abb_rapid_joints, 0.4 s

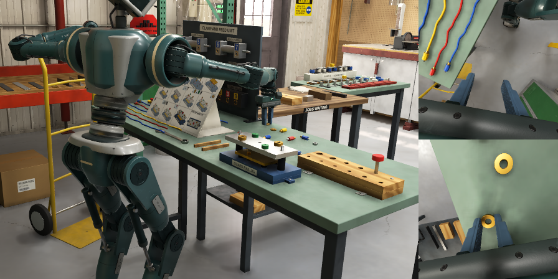R joints 76 31 -79 50 -103 86 126, 608 -302 13, 0 -2 -100, -95 30 -1, 24. L joints 101 108 -81 139 -77 106 -58, 227 392 181, 0 0 -100, -100 0 0, 50. Torso joints 419. Base. Camera -1181 -1243 506, 79 55 -28, 58 -81 3
T_ROB_R: MoveAbsJ [75.9,31.0,-78.9,49.9,-102.8,85.6,126.0], vmax, fine, tool0;
T_ROB_R: g_MoveTo 23.6;
T_ROB_L: MoveAbsJ [101.3,107.7,-80.6,138.7,-76.7,106.0,-57.6], vmax, fine, tool0;
T_ROB_L: g_MoveTo 49.7;
Set_torso [419.4];
Set_base [0.0,0.0,0.0];

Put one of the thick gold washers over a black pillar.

T_ROB_R: MoveAbsJ [78.2,36.1,-78.1,57.7,-101.9,89.6,128.9], vmax, fine, tool0;
T_ROB_R: g_MoveTo 0.0;
Set_base [-0.1,-0.1,0.0];
